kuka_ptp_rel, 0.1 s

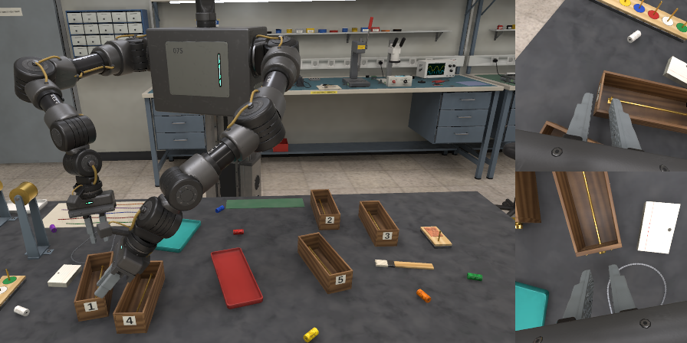R joints 87 15 -117 87 -54 -4 -51, 548 -109 87, 9 12 -99, 54 -84 -6, 21. L joints 73 11 -108 53 -22 9 -101, 711 33 82, 36 -57 -74, -84 -54 0, 23. Torso joints 829. Base. Camera 1261 596 635, -87 -31 -37, -33 94 -2

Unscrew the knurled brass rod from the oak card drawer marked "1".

R: PTP_REL {A1 -2.60, A2 1.31, A3 0.80, A4 -4.79, A5 3.14, A6 6.41, A7 -4.36}
L: PTP_REL {A1 -1.25, A2 -3.55, A3 -0.72, A4 -6.67, A5 0.12, A6 2.67, A7 -0.16}
